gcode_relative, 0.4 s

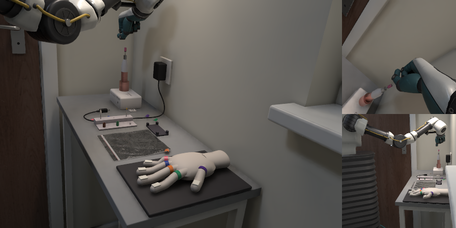R 699 -136 222, 26 21 -94, 38 87 30, 0, tips 35 65 102, 21 42 64, 5 40 64, -10 38 60, -22 38 55. Base. Camera -149 -781 345, 83 44 -34, 49 -87 9

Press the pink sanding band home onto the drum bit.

G91 G1 X0.1 Y-0.1 Z-29.2
M100 (thumb) -1.2 0.3 -0.5
